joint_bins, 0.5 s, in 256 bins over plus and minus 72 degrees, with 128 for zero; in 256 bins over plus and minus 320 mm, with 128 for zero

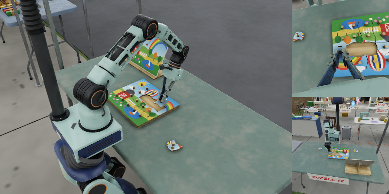R joints -8 54 4 79 -1 76 3, 470 90 86, -49 -7 -87, -16 99 2, 12. Torso joints 330. Base. Camera -312 -888 1019, 46 66 -59, 81 -59 -3

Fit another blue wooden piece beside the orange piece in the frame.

126 134 127 127 130 126 134 0 128 128 128 128
